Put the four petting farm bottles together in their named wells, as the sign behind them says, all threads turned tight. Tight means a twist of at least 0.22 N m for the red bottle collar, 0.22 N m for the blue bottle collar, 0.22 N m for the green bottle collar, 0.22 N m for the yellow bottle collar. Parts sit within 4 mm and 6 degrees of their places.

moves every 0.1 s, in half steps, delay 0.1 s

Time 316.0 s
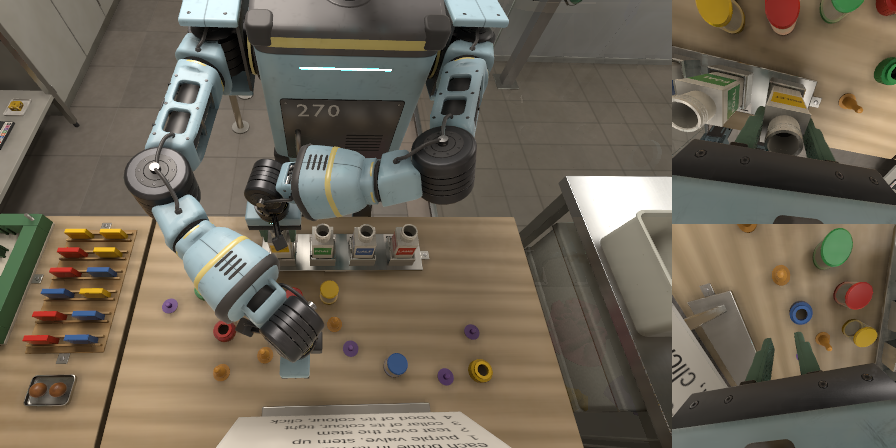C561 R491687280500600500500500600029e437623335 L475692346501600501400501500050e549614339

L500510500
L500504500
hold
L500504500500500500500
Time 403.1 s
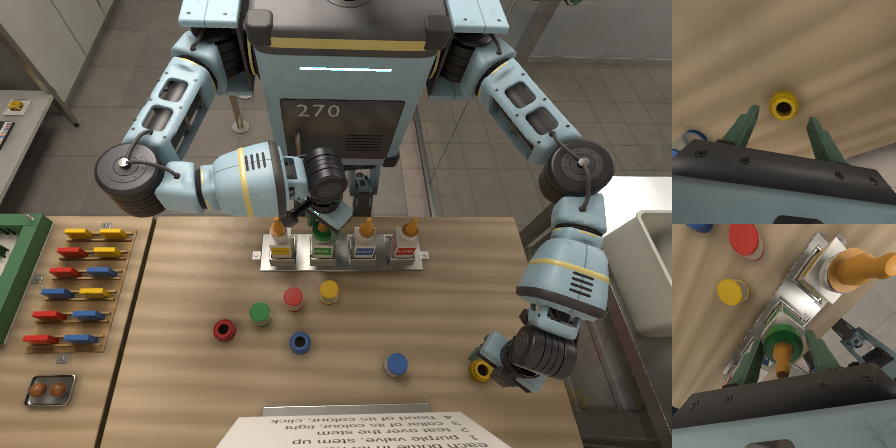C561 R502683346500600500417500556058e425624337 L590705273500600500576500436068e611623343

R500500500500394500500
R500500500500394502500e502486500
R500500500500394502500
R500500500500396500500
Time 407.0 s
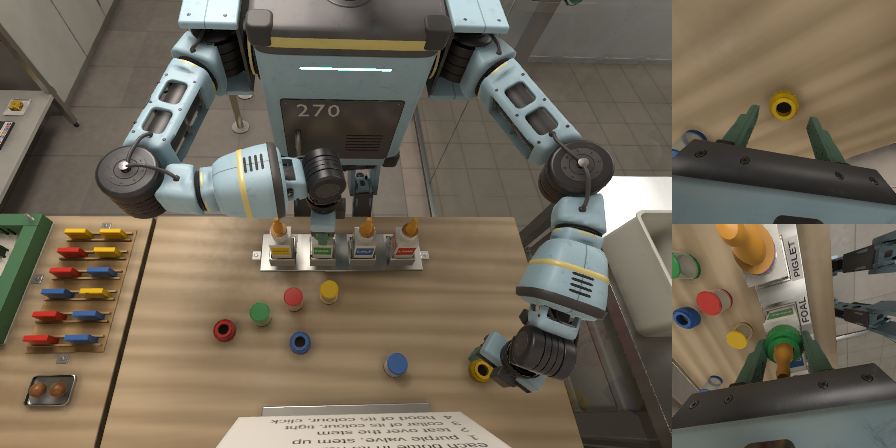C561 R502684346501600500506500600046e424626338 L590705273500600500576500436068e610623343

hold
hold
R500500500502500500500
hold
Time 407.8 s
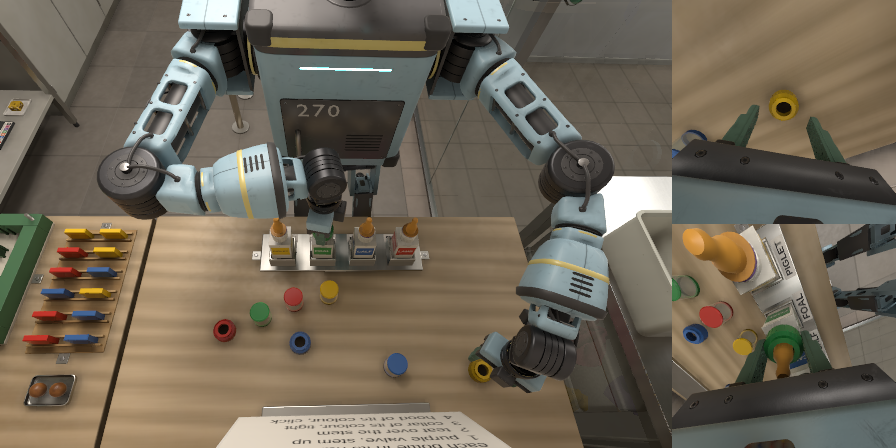C561 R502684346500600499524501597046e425627338 L590705273500600500576500436068e610623343

R498500502502516500500
hold
hold
R500500502500514500500
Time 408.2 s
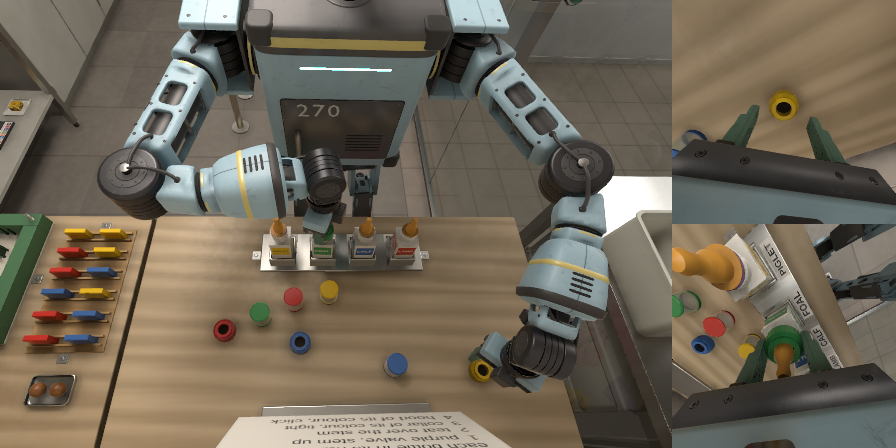C561 R502684346500600500534500594046e424627338 L590705273500600500576500436068e610623343

R500500502500524500500
R500500500502522500500
R500500500502516500500
R500500502500512500500
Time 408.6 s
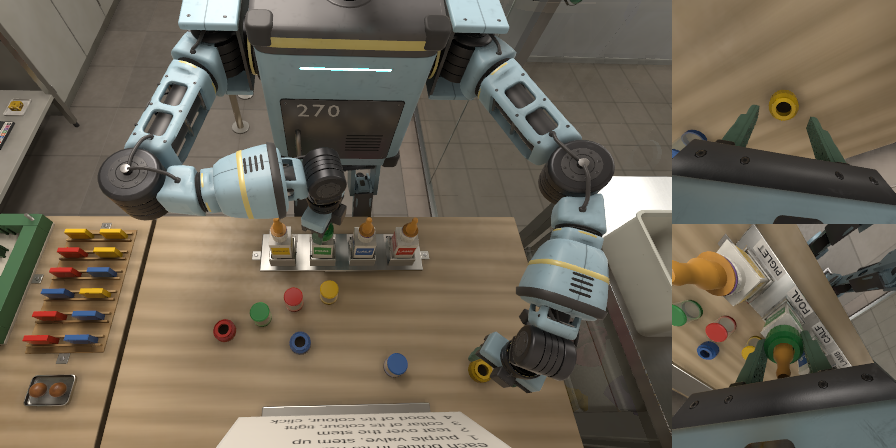C561 R502684346501600500544500590046e424628338 L590705273500600500576500436068e610623343

hold
hold
R498500502500506502512
hold
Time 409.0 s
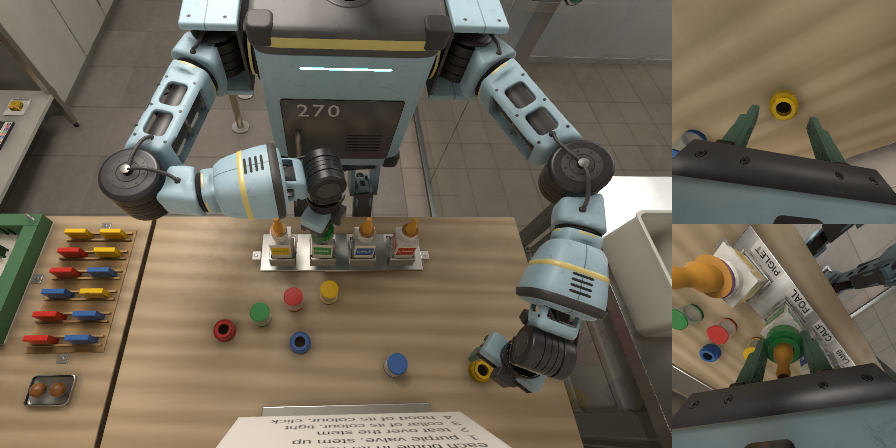C561 R502684346501600500546500589046e424628338 L590705273500600500576500436068e610623343

R500500500500504500500
hold
hold
hold
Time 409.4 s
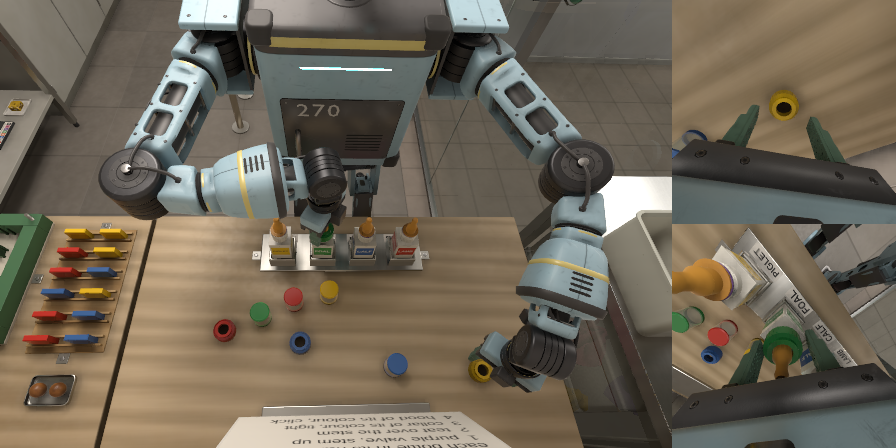C561 R502684346500600500548500588058e425628338 L590705273500600500576500436068e610623343

hold
R500478500
R500456500500498500500
R500436496500488500500
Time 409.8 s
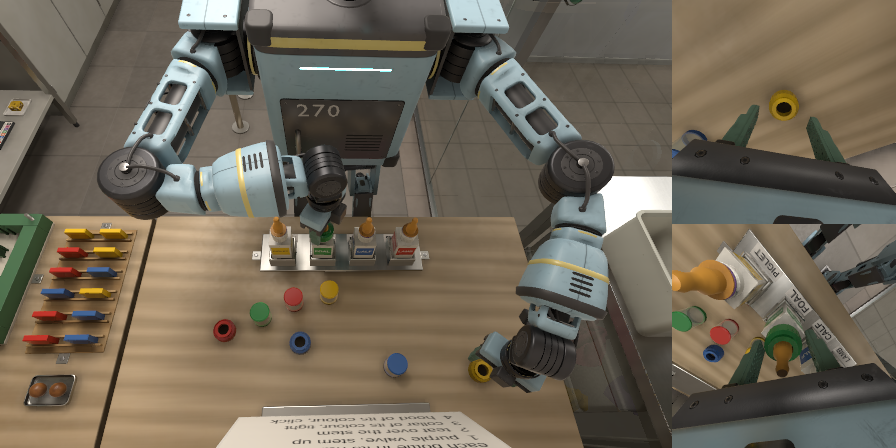C561 R502680346500600500548500588058e425627338 L590705273500600500576500435068e610623343

R498424490500480500510
R495430478500476500500
R492448466502472500500
R488470451502472500500
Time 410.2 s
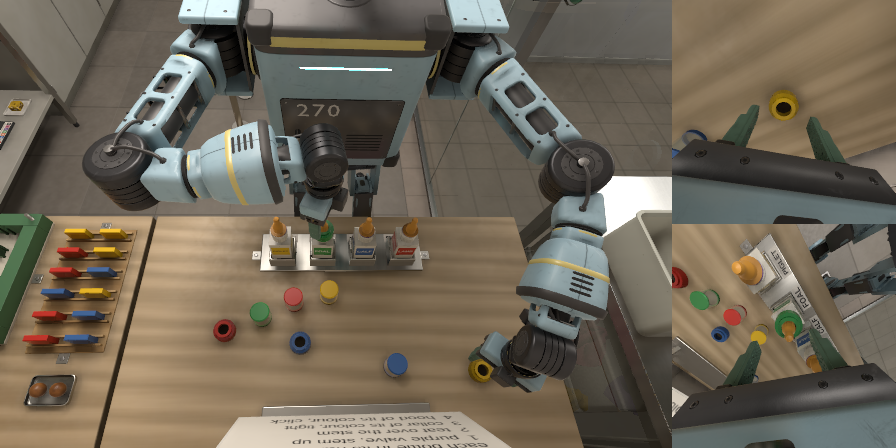C561 R501666343500600500534500594068e424618338 L590705273500600500576500436068e610623343

R485492437500470500500
R483514427500468502500
R482532423500464502500
R482544425498462500500
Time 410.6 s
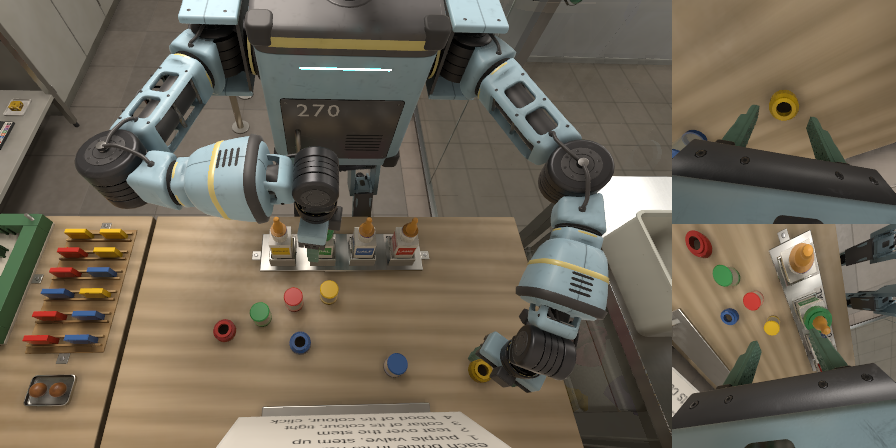C561 R498665328500600501511499599068e422618338 L590705273500600500576500436068e610623343

R483548427498462500500
R483552429500464500500
R483556431500462500500
R483558433500462500500
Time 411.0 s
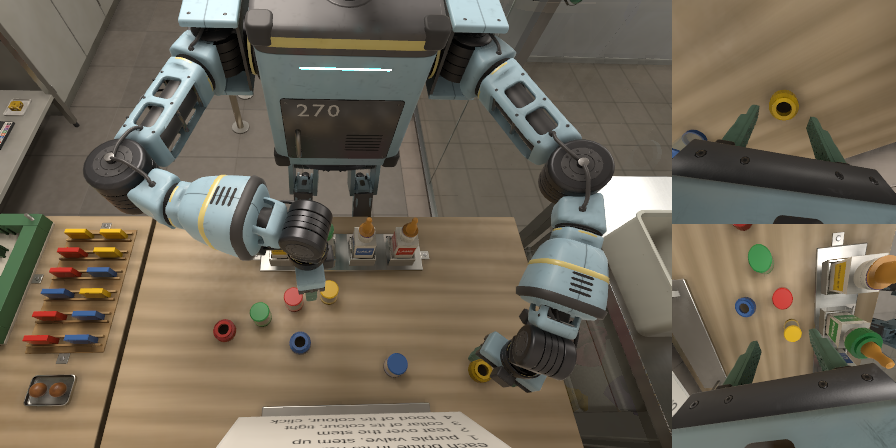C561 R495676312500600501482499598068e422623338 L590705273500600500576500436068e610623343

R485558433500462500500
R487560435498462500500
R487562441498464500500
R488564451500466500500
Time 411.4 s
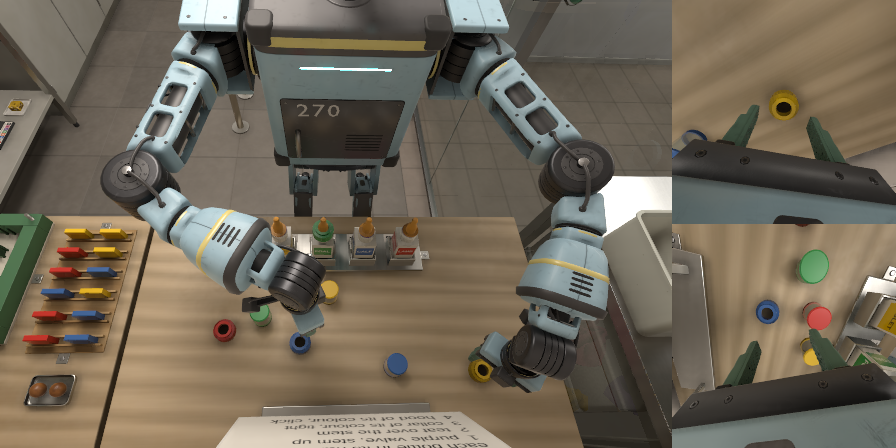C561 R491690297500600501455499589068e425629338 L590705273500600500576500436068e610623343

R490564462500468500500
R495556478498474500500
R498540490498484500500
R500522496
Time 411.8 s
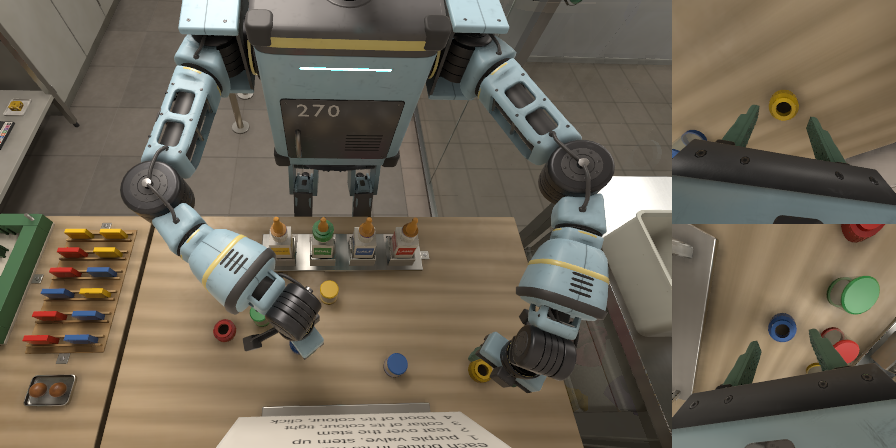C561 R490702290500600500437499578068e430635338 L590705273500600500576500436068e610623343

R500512500500498500500
hold
hold
hold
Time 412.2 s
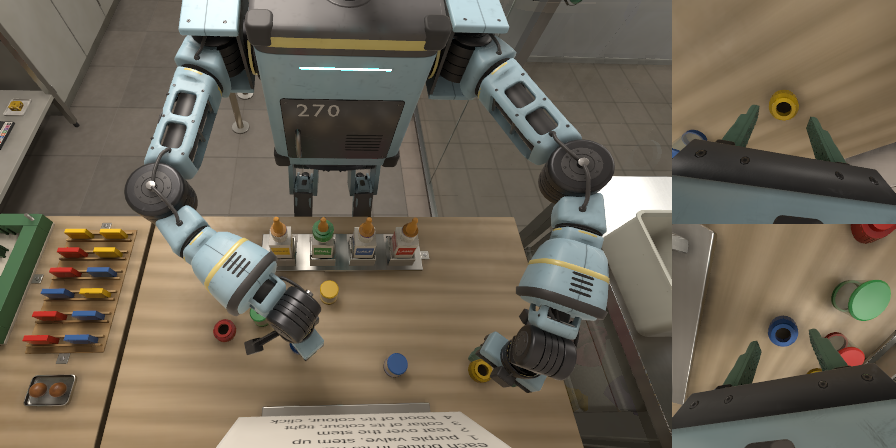C561 R490705290500600500436499577068e431636338 L590705273500600500576500436068e610623343

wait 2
R502518500
R502536498
R500544500
R500540500
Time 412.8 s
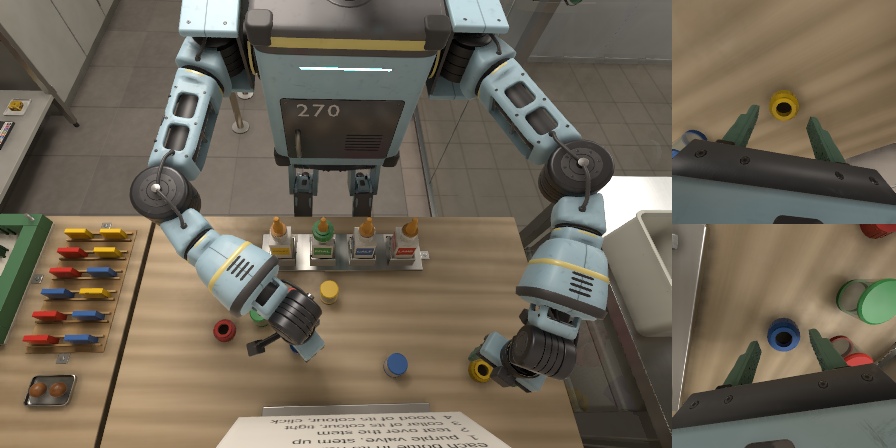C561 R490710289499600500436499577068e432638338 L590705273500600500576500436068e610623343

R500532500
R500522500
R500512500
hold
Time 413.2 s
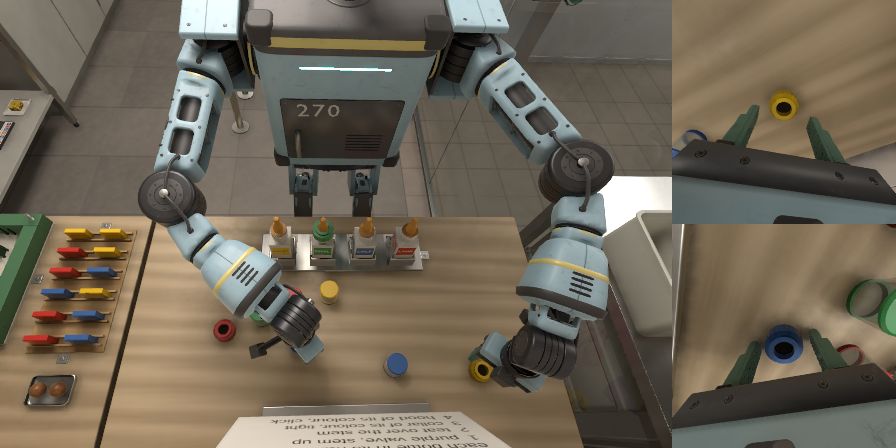C561 R490716290500600500436500577068e433642339 L590705273500600500576500436068e610623343

hold
R500500500500500500471
hold
hold
hold
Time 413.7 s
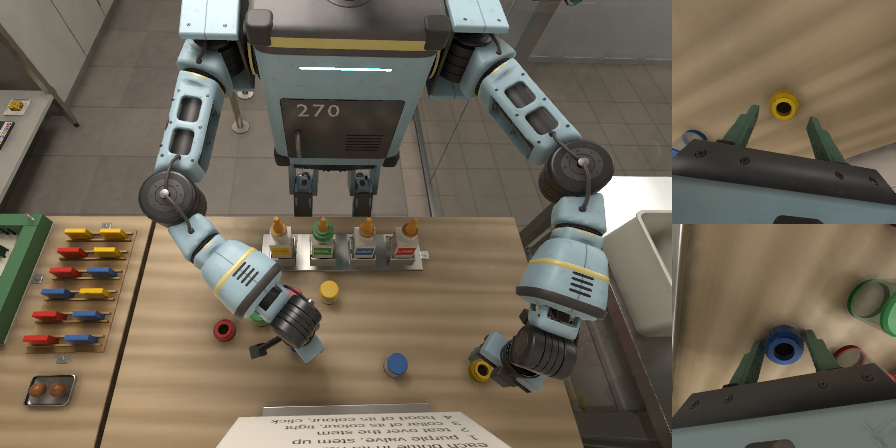C561 R490716289500600500436500577050e433642339 L590705273500600500576500436068e610623343

hold
hold
R500478500500496500500
R502454502500492500490
R506432508500484498500
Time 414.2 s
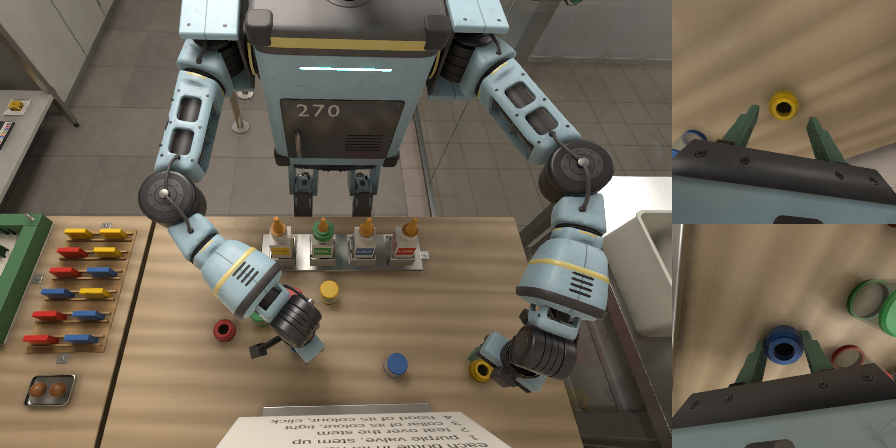C561 R490715290500600500435500576047e433641339 L590705273500600500576500436068e610623343

R513418517500474500500
R519408529500468500500
R530408543502464500500
R537416554502464500500
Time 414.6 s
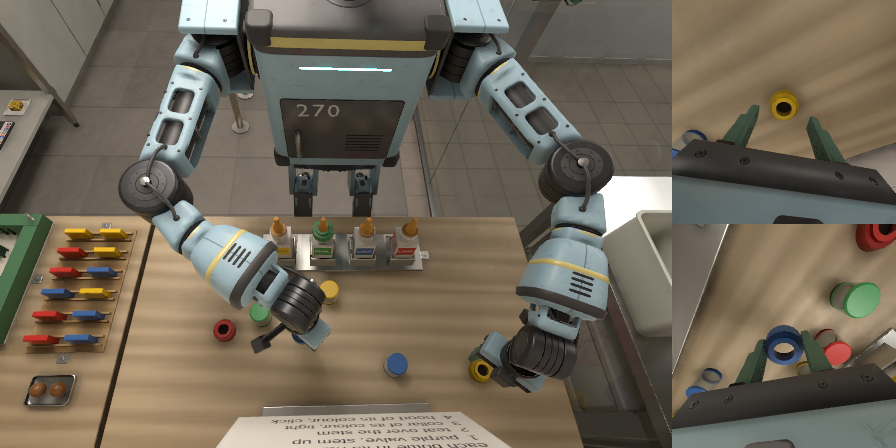C561 R493697293500600499422500563047e429632337 L590705273500600500576500436068e610623343

R541424560500466500500
R545434568500466500500e510460496
R549440572502466500500
R554444576502466500500
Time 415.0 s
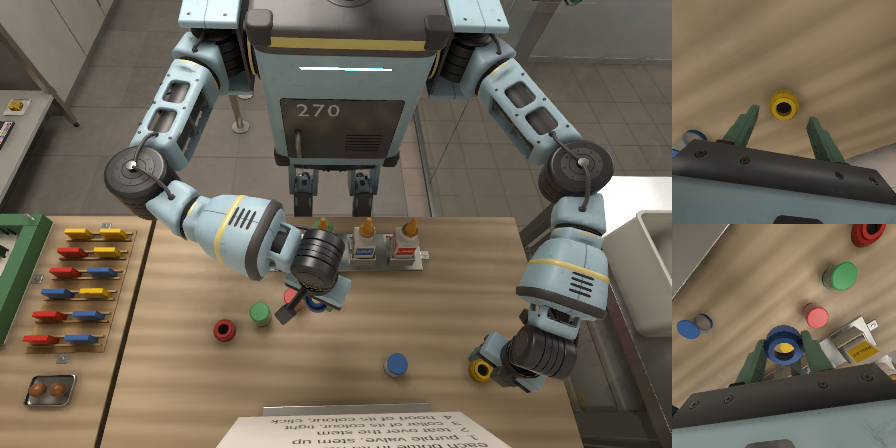C561 R501680307500600499408500540047e429624336 L590705273500600500576500436068e610623343

R554452580502466500500
R556454581500464500500
R556458581500464500500
R554462580502468500500
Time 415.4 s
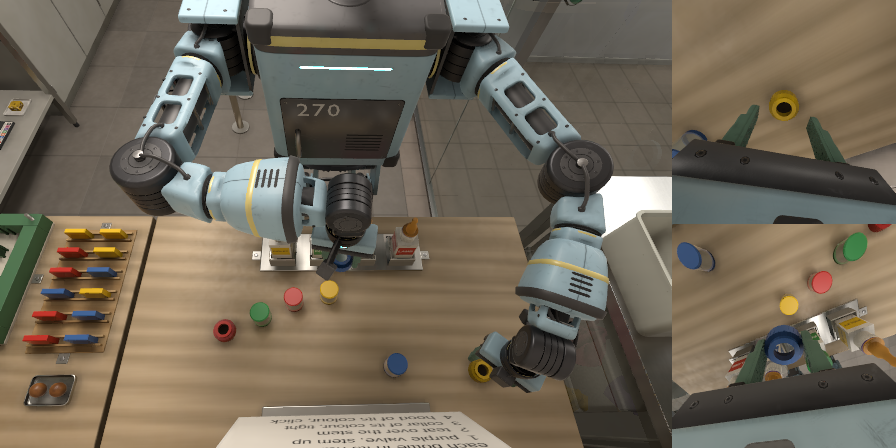C561 R513669325500600500401500514047e436618335 L590705273500600500576500435068e610623343

R549466574502470500500
R543474564500474498500
R534488552500478500500
R524512535502484500500
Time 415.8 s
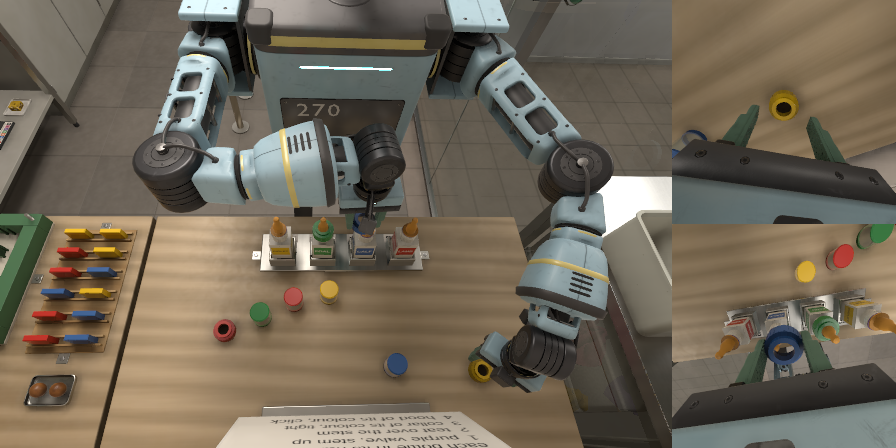C561 R523662341500600500400500491047e446614334 L590705273500600500576500436068e610623343

R513530517500492500500
R504540506500496500500
R502536500
R500524500
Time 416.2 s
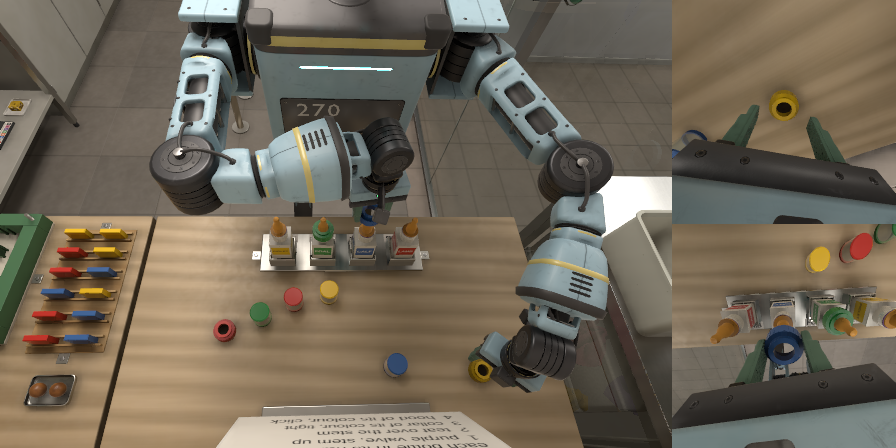C561 R527667346500600500402500482047e450616334 L590705273500600500576500435068e610623343

R500512500
hold
hold
hold
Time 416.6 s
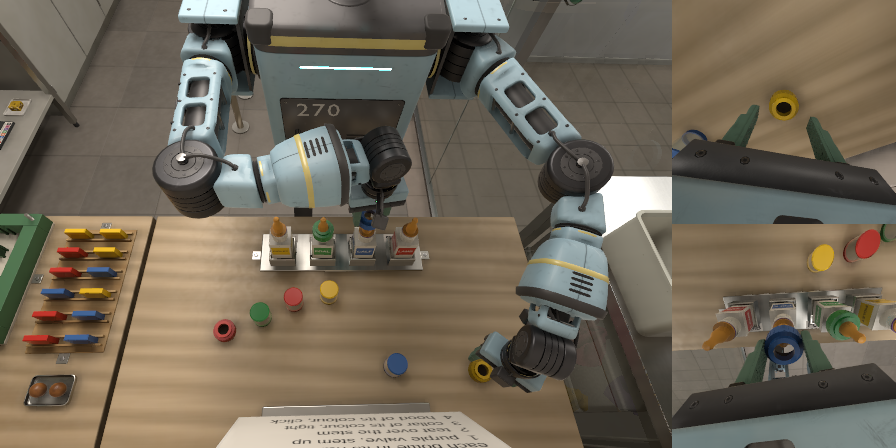C561 R527670346500600500402500482047e450618334 L590705273500600500576500436068e610623343

R500514498
R500530498
R500536498
R500532498
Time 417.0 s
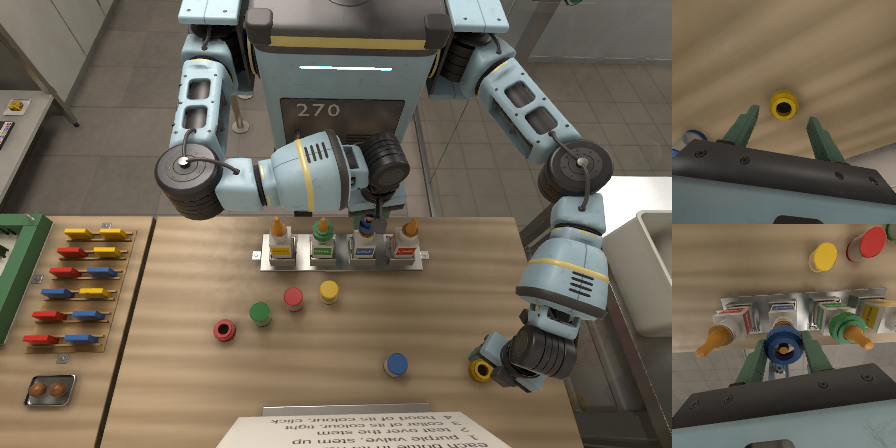C561 R527674346500600500402500482047e450620334 L590705273500600500576500436068e610623343

R502528500
R500526500
R500520500
R500516500
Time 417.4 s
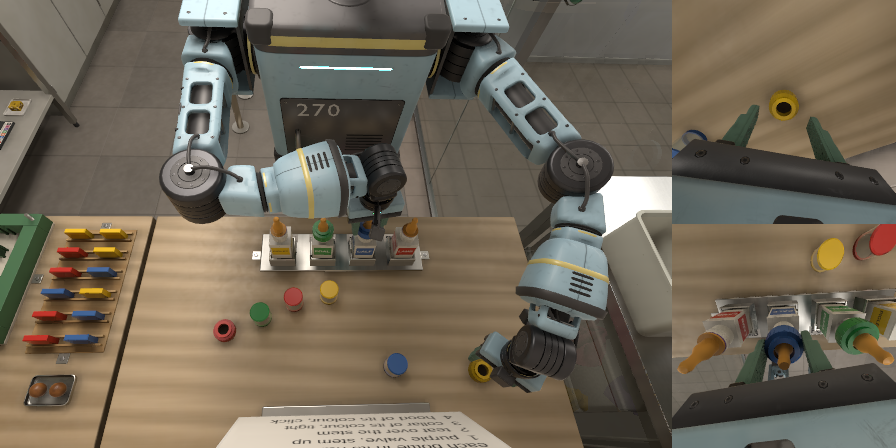C561 R527680346500600500402500482047e450624334 L590705273500600500576500436068e610623343

hold
R500506500
hold
hold
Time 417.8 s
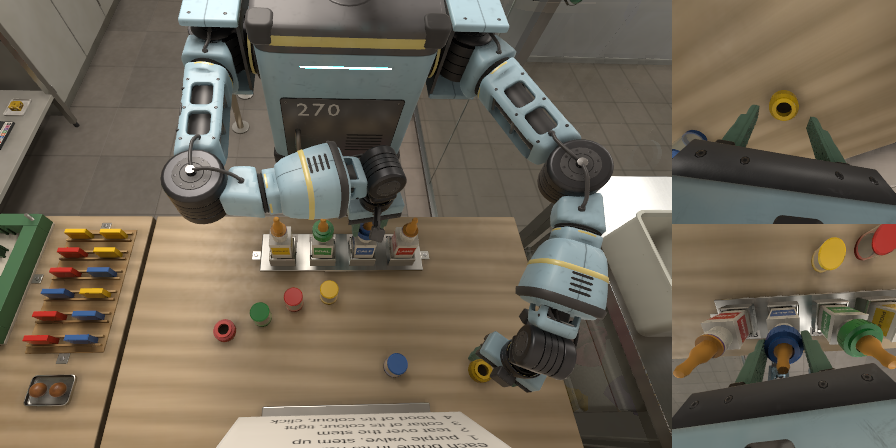C561 R527681346500600500402500482047e450624334 L590705273500600500576500436068e610623343

R498506500500522500500
R498506500500548498500
R498506500500572498500
R500506500500590500500
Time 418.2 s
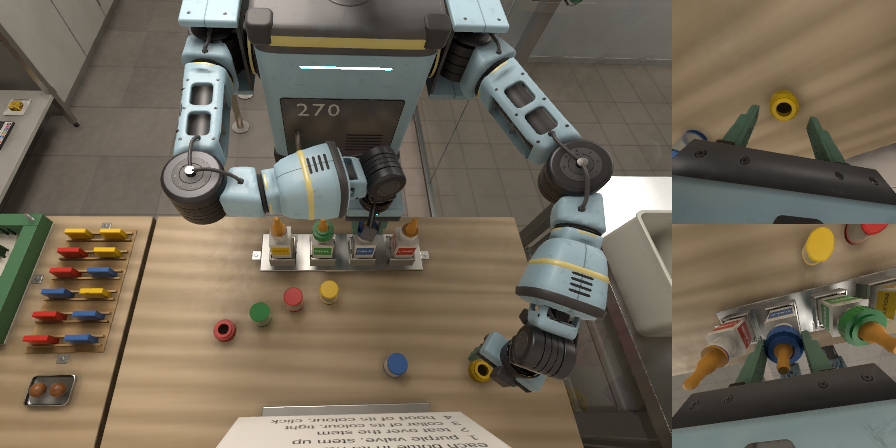C561 R527681346500600500400500507047e450625334 L590705273500600500576500435068e610623343

R500506500500600500500
R500506500500604498500
R500506500500602498500
R500506500500604498500
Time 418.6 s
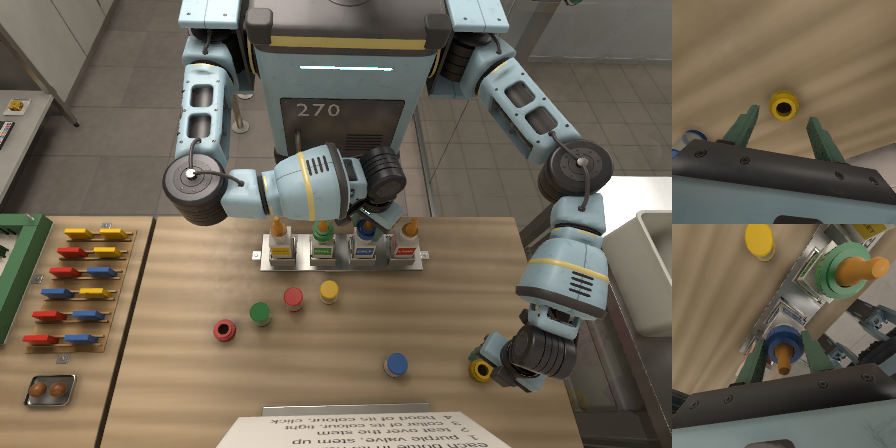C561 R527681346499600500431499572047e450627335 L590705273500600500576500436068e610623343

R500506500498604498500
R500506500498602500500
R500506498498602500500
R500506498498604500500e498506500
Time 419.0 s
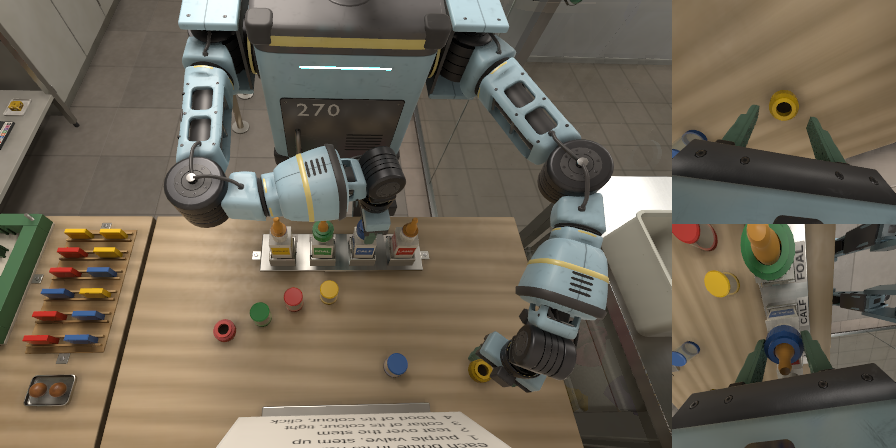C561 R527681346500600501501499600047e450629335 L590705273500600500576500436068e610623343

R500506498498604500500
R500506498498602500500
R498508498498602500500
R498508498498604500500
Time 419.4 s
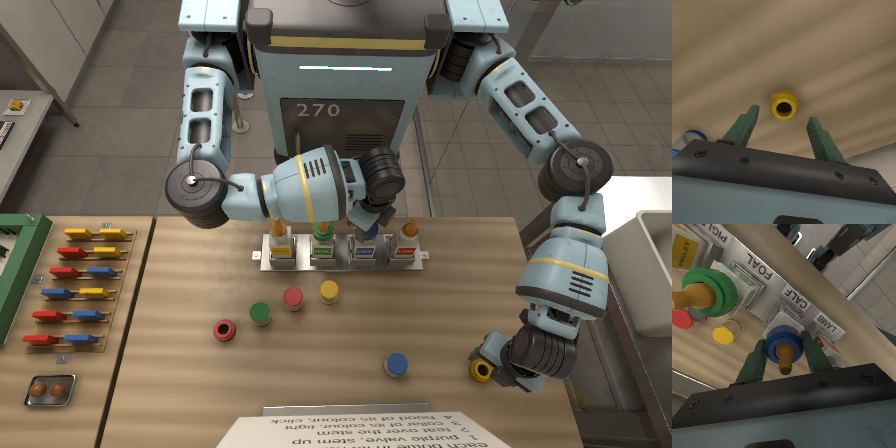C561 R527682346500600501570499571047e450631335 L590705273500600500576500436068e610623343

R498508498498604502500
R498508498500602502500
R498508498500604502500
R498508498500602502500
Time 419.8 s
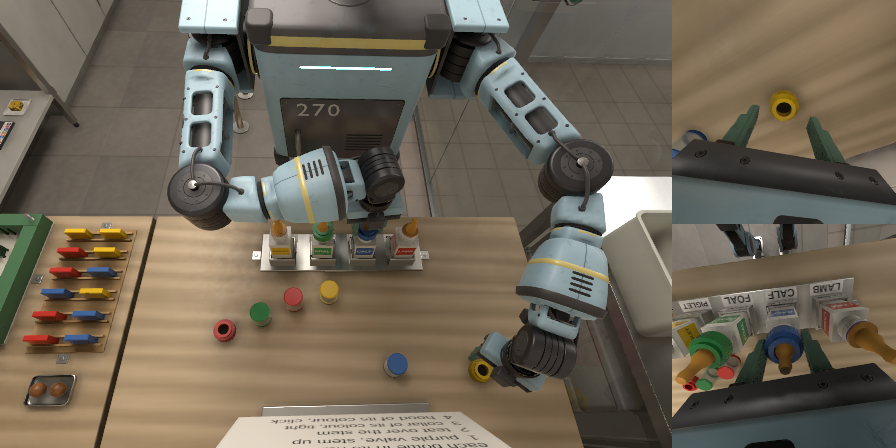C561 R527682346501600500600499502047e450634336 L590705273500600500576500436068e610623343

R498508498500602502500
R498508498500600502500
R498508498500586500500
R498508498500570500500
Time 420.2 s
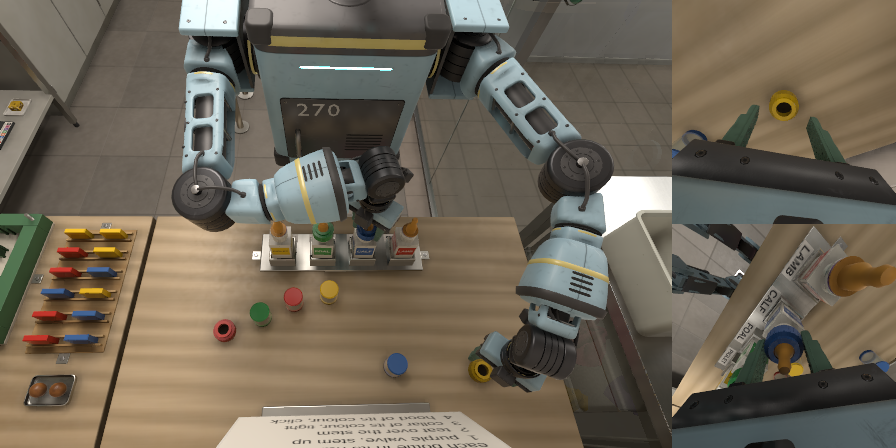C561 R527682346500600500575499434047e450637336 L590705273500600500576500436068e610623343

R498508498500548502500
R498508498500530502500
R496508498500514500500
hold
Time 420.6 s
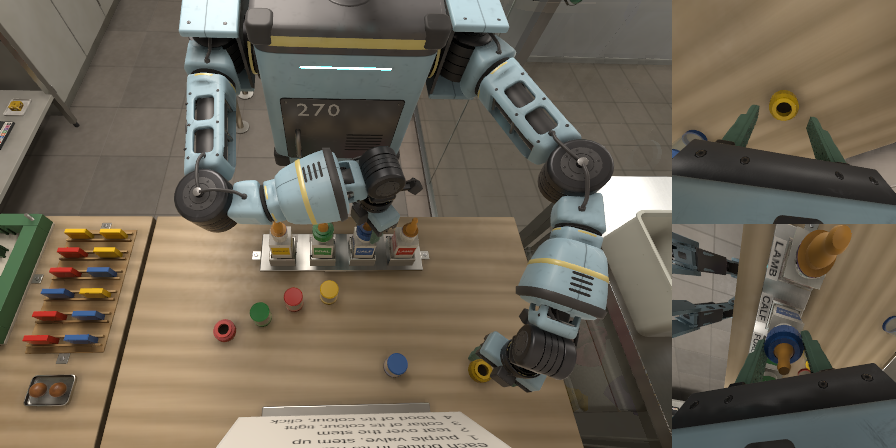C561 R527682346500600500551499414047e451639337 L590705273500600500576500436068e610623343

hold
R498508498
R498508498500502502511
hold
R500502500
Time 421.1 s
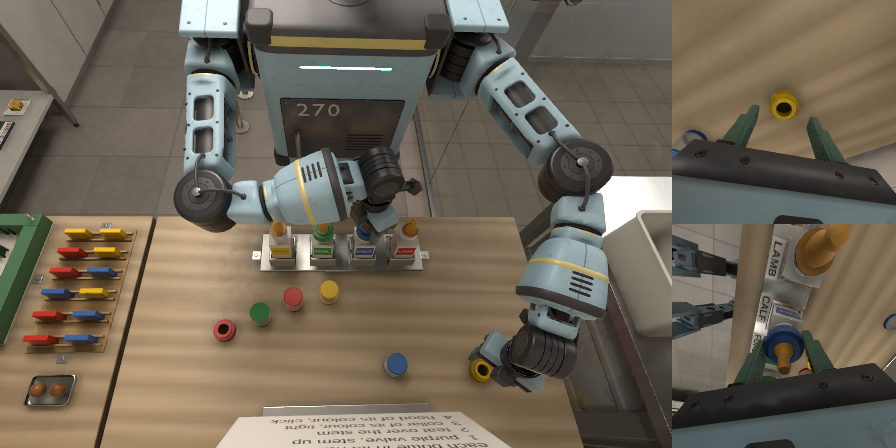C561 R527682346500600500550500413056e450639337 L590705273500600500576500436068e610623343

hold
R500500502500496500500
R500500500500478500500
R500500500502454500500
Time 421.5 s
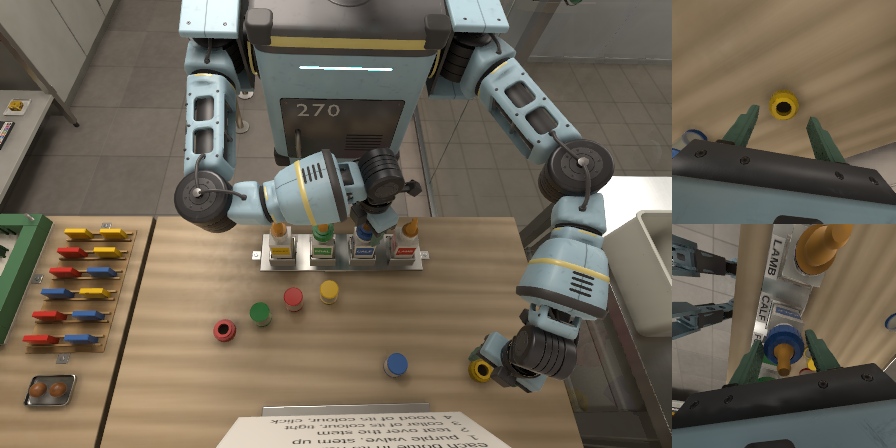C561 R527683346500600499551500414058e450639337 L590704273500600500576500436068e610623343

R500500500502426500500
R500500500500406500500
R500500500500398500500
R500500500500396500500
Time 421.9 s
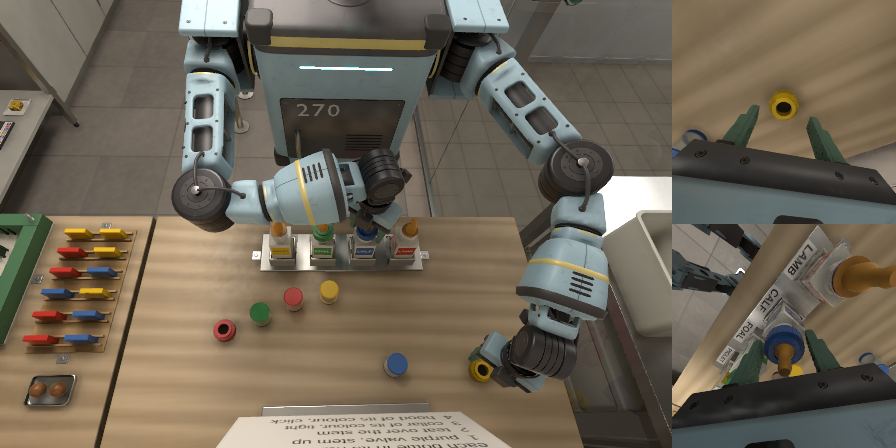C561 R527682346500600500587500450058e450637336 L590705273500600500576500436068e610623343

R500500498500394500500
R500500500500396500500
R500500500500398500500
R500500500500396500500
